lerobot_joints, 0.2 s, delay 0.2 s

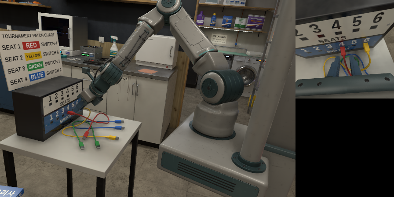R joints 28 48 54 126 -129 39 -66, 586 136 89, 63 13 -76, 17 -98 -2, 24. Torso joints 544. Base. Camera -46 743 453, 43 -84 -33, -87 -48 10
{"j1.pos": 28.3, "j2.pos": 48.3, "j3.pos": 53.9, "j4.pos": 126.0, "j5.pos": -129.2, "j6.pos": 38.8, "j7.pos": -66.4, "grip.pos": 22, "t1.pos": 544.4, "forward.pos": 0.0, "left.pos": 0.0, "turn_left.pos": 0.0}

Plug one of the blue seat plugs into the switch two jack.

{"j1.pos": 22.0, "j2.pos": 45.0, "j3.pos": 53.2, "j4.pos": 122.4, "j5.pos": -101.1, "j6.pos": 48.7, "j7.pos": -62.0, "grip.pos": 22, "t1.pos": 543.7, "forward.pos": 0.0, "left.pos": 0.0, "turn_left.pos": 0.0}
